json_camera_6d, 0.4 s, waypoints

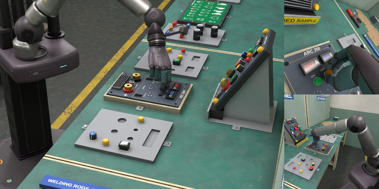R 73 -33 1664, -4 89 44, 19 44 -88, 8, tips 15 35 124, 24 59 125, 6 57 125, -10 42 56, -22 42 51. Base. Camera 870, 0 -86 -51
{"arm": {"position": [0.073, -0.033, 1.664], "rotation": [0.981, -0.051, 0.188, 0.191, 0.443, -0.876], "gripper": 0.008, "thumb": [0.015, 0.035, 0.124], "index": [0.024, 0.059, 0.125], "middle": [0.006, 0.057, 0.125], "ring": [-0.010, 0.042, 0.056], "little": [-0.022, 0.042, 0.051]}, "base": [0.000, 0.000, 0.000]}

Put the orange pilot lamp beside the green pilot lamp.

{"arm": {"position": [0.073, -0.028, 1.666], "rotation": [0.981, -0.051, 0.188, 0.191, 0.444, -0.876], "gripper": 0.010, "thumb": [0.015, 0.033, 0.124], "index": [0.024, 0.062, 0.125], "middle": [0.006, 0.059, 0.125], "ring": [-0.010, 0.041, 0.056], "little": [-0.022, 0.042, 0.051]}, "base": [0.000, 0.000, 0.000]}
